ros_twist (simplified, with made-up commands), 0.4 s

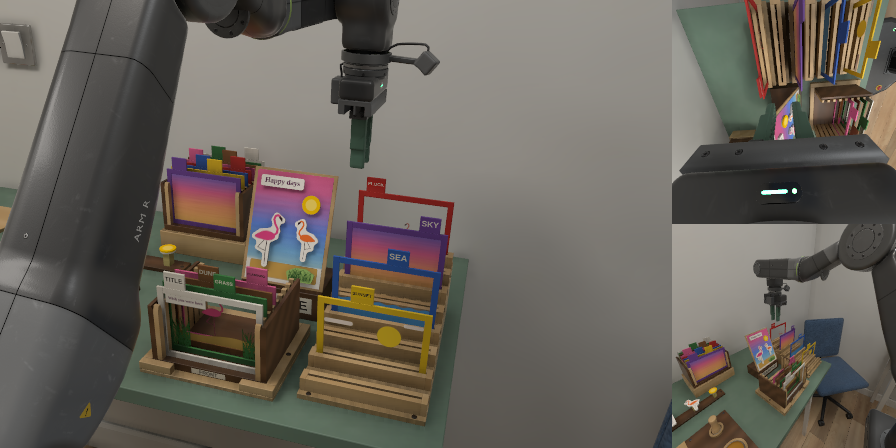R 667 -139 268, 0 0 -100, -100 4 0, 22. Camera -144 -274 518, 90 18 -40, 22 -97 4

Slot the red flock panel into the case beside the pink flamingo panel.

twist: {linear: {x: 0.081, y: -0.049, z: -0.096}, angular: {x: 0.00, y: 0.00, z: 0.00}}
gripper: {position: 0.022}
